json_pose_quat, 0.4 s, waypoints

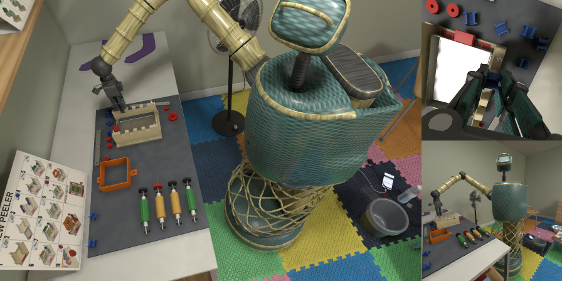R 746 -397 132, 0 1 -100, 4 -100 -1, 23. Base. Camera 434 569 1012, -9 -58 -81, -98 20 -4
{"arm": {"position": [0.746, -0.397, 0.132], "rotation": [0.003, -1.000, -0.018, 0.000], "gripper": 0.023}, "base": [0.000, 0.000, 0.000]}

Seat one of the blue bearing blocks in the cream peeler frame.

{"arm": {"position": [0.745, -0.398, 0.125], "rotation": [0.007, -1.000, -0.014, 0.003], "gripper": 0.012}}
